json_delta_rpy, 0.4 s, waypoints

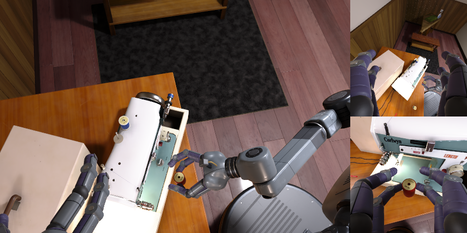R 471 274 219, 60 57 -56, 70 -72 1, 51, tips 22 -35 176, 22 35 176, -22 25 174, -22 -23 174. L 520 540 717, 73 -44 -53, -42 -89 16, 151, tips 22 88 176, 22 -88 176, -22 -88 176, -22 88 176. Camera 301 485 1254, 28 -31 -91, -72 -69 2

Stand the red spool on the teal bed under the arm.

{"right": {"position": {"x": 11.3, "y": 8.5, "z": -62.0}, "rotation": {"roll": 5.7, "pitch": -5.4, "yaw": -8.0}, "grip": 0.33, "thumb": {"thumb_x": 0.0, "thumb_y": 0.7, "thumb_z": 0.0}, "index": {"index_x": 0.0, "index_y": 0.1, "index_z": -0.1}, "middle": {"middle_x": 0.0, "middle_y": -12.1, "middle_z": -3.9}, "ring": {"ring_x": 0.0, "ring_y": 11.4, "ring_z": -3.6}}, "left": {"position": {"x": 0.4, "y": 0.1, "z": 0.1}}}
